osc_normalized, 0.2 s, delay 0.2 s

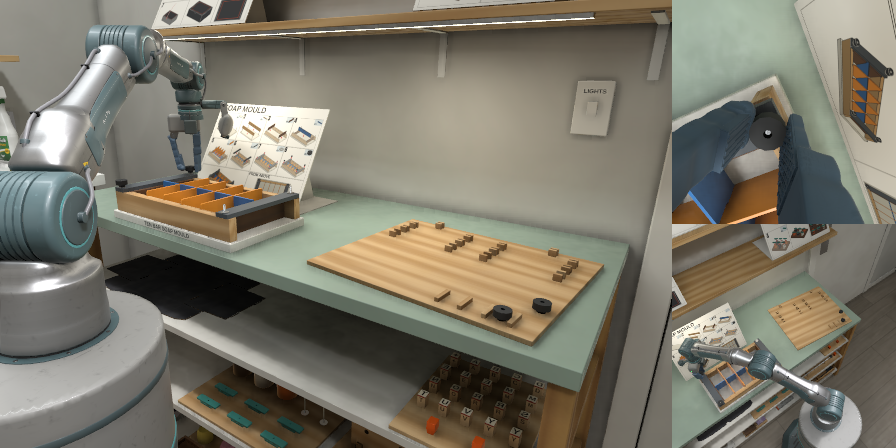R 708 246 100, 0 0 -100, 57 -82 0, 25. Base. Camera -398 -600 359, 89 34 -30, 35 -94 1

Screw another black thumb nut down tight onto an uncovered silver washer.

[0.000, 0.000, 0.000, -0.002, 0.001, 0.004, 0.19, 0.000, 0.000, 0.000]
